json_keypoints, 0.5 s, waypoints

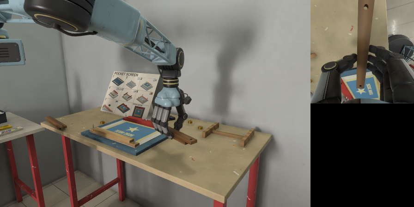R 637 -252 110, 0 0 -100, -100 -6 0, 24, tips 0 -24 175, 30 23 178, 0 23 177, -30 22 177. Camera 168 -948 433, 48 84 -25, 86 -50 -2
{"arm": {"points": [637.2, -251.3, 229.9, 658.9, -250.5, 109.9, 615.4, -253.0, 109.9], "thumb": [0.0, -24.3, 174.6], "index": [30.3, 22.9, 177.6], "middle": [0.0, 22.6, 177.4], "ring": [-30.3, 22.3, 177.4]}}

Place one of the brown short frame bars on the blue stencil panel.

{"arm": {"points": [640.4, -162.3, 234.5, 652.0, -171.2, 114.6, 628.3, -154.7, 114.5], "thumb": [0.0, 2.3, 162.0], "index": [30.3, 6.9, 172.4], "middle": [0.0, 6.6, 171.8], "ring": [-30.3, 6.4, 171.8]}}
